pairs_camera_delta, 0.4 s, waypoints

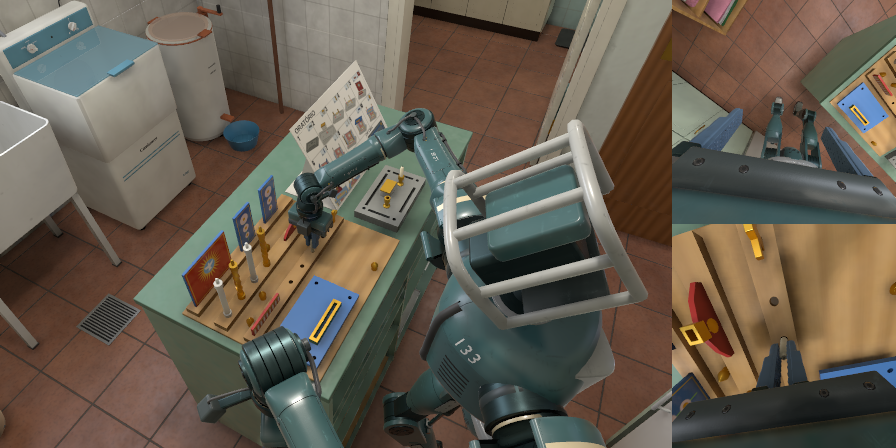R -66 50 1349, 1 66 75, 89 34 -31, 10. L -68 289 690, 1 66 75, -5 -75 66, 110. Base. Camera 1108, -1 -66 -75

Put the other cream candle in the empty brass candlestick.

R: position x=+109 y=-87 z=+31 grip=-10 | base forward=+0 left=+0 turn_left=+0.0
